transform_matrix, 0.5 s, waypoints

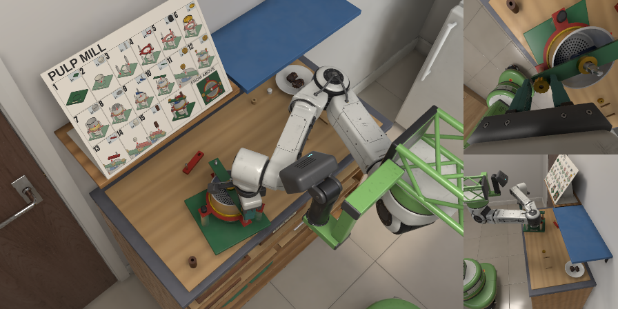R 634 220 203, 0 0 -100, 89 -45 0, 39. Base. Camera 259 621 1359, 39 -36 -85, -67 -74 0
matrix: 0.450 0.893 -0.002 0.634 0.893 -0.450 -0.001 0.220 -0.002 -0.002 -1.000 0.203; gripper: 0.039
base: 0.000 0.000 0.000

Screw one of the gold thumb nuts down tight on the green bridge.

matrix: 0.133 0.991 -0.004 0.634 0.991 -0.133 -0.002 0.220 -0.003 -0.004 -1.000 0.203; gripper: 0.000
